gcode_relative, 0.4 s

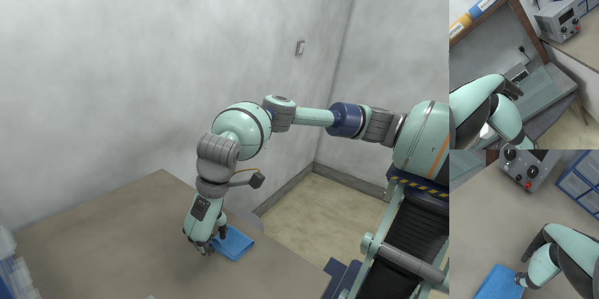R 651 -355 943, -43 -1 -90, 90 -1 -43, 11, tips 15 29 125, 15 65 125, 6 43 74, -10 40 66. L 496 100 1059, 0 0 -100, -100 0 0, 96, tips 15 12 123, 21 -106 124, 4 -106 125, -13 -107 122. Camera 937 -98 1374, -67 -58 -46, -67 74 4

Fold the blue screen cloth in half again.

T1 G91 G1 X0.7 Y0.3 Z-0.4 A0.4 B-0.3 C0.0 S10.8
T2 G91 G1 X-0.1 Y0.0 Z0.0
